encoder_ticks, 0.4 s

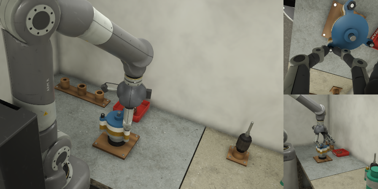R joints 6 -8 -13 134 -19 63 -54, 370 -109 152, 0 0 -100, 94 33 0, 8, tips 0 -16 177, 30 126 155, 0 15 179, -30 126 156. Torso joints 654. Camera -376 -415 853, 77 28 -58, 41 -90 11
2115,1961,1904,3569,1830,2767,1438,8,0,-16,177,30,126,155,0,15,179,-30,126,156,654

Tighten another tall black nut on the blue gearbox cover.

2160,1962,1945,3570,1838,2766,1948,0,0,-9,173,30,126,156,0,2,174,-30,126,156,654
